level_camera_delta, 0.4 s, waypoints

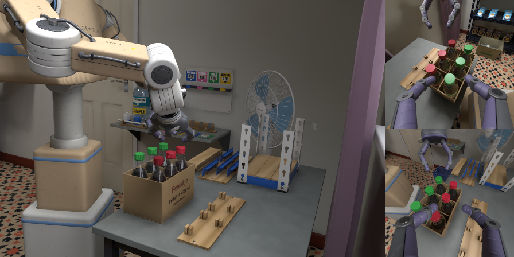R -45 227 866, 4 61 79, 100 1 -6, 48, tips 0 -33 146, 0 32 146. L -87 249 1044, 7 64 -76, -100 1 -8, 58, tips 0 38 146, 0 -36 147. Base. Camera 471, 1 22 98, 100 -5 0

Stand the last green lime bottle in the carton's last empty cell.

R500500500500500500501i500500500 L496436563500500500517t500508500i500491500 B500500500
